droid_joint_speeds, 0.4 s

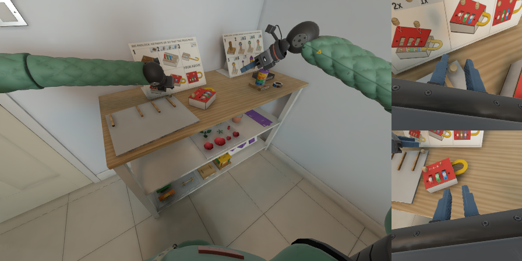R joints 78 68 -59 118 -87 58 3, 751 -284 201, 53 57 -63, 73 -68 0, 20. L joints 105 41 -105 114 -133 60 78, 859 90 79, 76 -14 -63, -18 -98 0, 31. Torso joints 446. Base. Camera 143 -9 409, 72 -6 -69, -8 -100 0

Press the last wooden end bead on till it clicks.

[0.00, 0.00, 0.00, 0.00, 0.00, 0.00, 0.00, 0.82, -0.11, -0.02, 0.00, -0.03, -0.14, -0.03, 0.05, 0.70, 0.000, 0.000, 0.000, 0.000]
